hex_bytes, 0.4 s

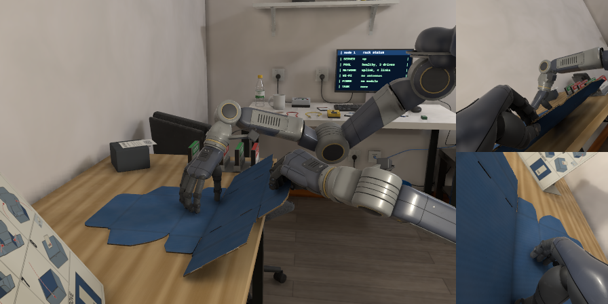R -60 420 1013, -1 100 1, -58 0 -81, 75, tips 14 3 125, 21 92 125, 4 94 126, -12 92 122, -28 93 107. L 122 313 858, -35 66 67, 55 72 -42, 0, tips 16 -40 123, 20 -55 125, 5 -52 124, -13 -51 121, -28 -52 110. Base. Camera 1238, 0 27 96, 100 1 0

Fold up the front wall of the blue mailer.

A286EB5D07D98004E63668127E78018008008008007C07F480080080080080080082FBE09D3A237249A1FFF7F07FF8008008008008008008008008097F4800800800800800800
